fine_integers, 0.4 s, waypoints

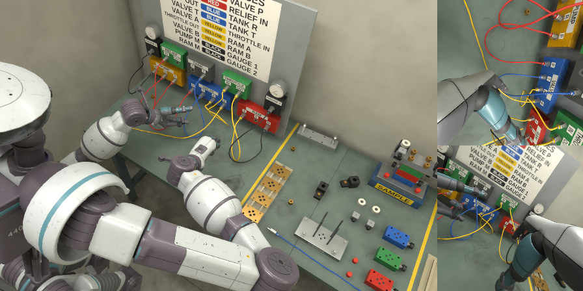R 572 -198 948, 42 3 -91, 91 -4 42, 75, tips 22 -8 153, 21 122 155, 9 55 93. L 673 -12 961, 72 -68 -11, -13 -29 95, 82, tips 21 12 152, 22 -126 154, 9 -54 93. Base. Camera -68 -651 2067, 50 32 -80, 56 -83 2
57249,-19835,94803,20279,19654,4683,7534,2151,-764,15311,2134,12151,15457,880,5469,9257,67342,-1186,96080,17005,4373,8301,8205,2149,1201,15241,2171,-12646,15371,863,-5443,9317,0,0,0

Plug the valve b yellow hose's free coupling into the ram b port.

57373,-17559,95242,23392,18663,5825,5030,2166,1024,15371,2137,10305,15485,881,5455,9211,65199,-814,96054,19137,2118,8404,5817,2167,-571,15330,2175,-10997,15466,879,-5387,9343,-3,3,4
